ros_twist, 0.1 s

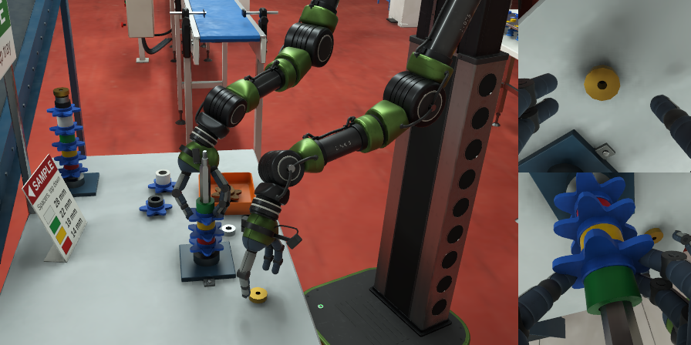R 672 95 141, 14 53 -84, -89 44 13, 48, tips 0 -33 145, 12 36 147, -12 27 146. L 625 264 59, 0 0 -100, 87 50 0, 80, tips 0 49 145, 12 -48 147, -12 -48 147. Base. Camera 1108 1103 809, -44 -77 -46, -88 48 3

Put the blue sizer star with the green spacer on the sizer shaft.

right_twist: {linear: {x: 0.000, y: 0.000, z: 0.000}, angular: {x: 0.00, y: 0.00, z: 0.00}}
right_gripper: {position: 0.054}
right_thumb: {thumb_x: 0.000, thumb_y: -0.016, thumb_z: 0.000}
right_index: {index_x: 0.000, index_y: 0.017, index_z: -0.008}
right_middle: {middle_x: 0.000, middle_y: 0.017, middle_z: 0.000}
left_twist: {linear: {x: 0.000, y: 0.000, z: 0.000}, angular: {x: 0.00, y: 0.00, z: 0.00}}
left_gripper: {position: 0.080}
left_thumb: {thumb_x: 0.000, thumb_y: 0.000, thumb_z: 0.000}
left_index: {index_x: 0.000, index_y: 0.000, index_z: 0.000}
left_middle: {middle_x: 0.000, middle_y: 0.000, middle_z: 0.000}
cmd_vel: {linear: {x: 0.000, y: 0.000}, angular: {z: 0.00}}
